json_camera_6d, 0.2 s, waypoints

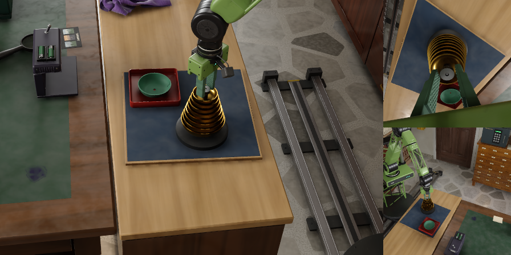R 37 -96 1715, -5 69 72, -63 53 -56, 32. Camera 1332, 5 -69 -72
{"arm": {"position": [0.037, -0.096, 1.715], "rotation": [0.772, 0.485, -0.411, -0.634, 0.532, -0.561], "gripper": 0.032}}

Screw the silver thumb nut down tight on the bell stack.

{"arm": {"position": [0.037, -0.096, 1.715], "rotation": [0.945, 0.267, -0.189, -0.323, 0.668, -0.671], "gripper": 0.032}}
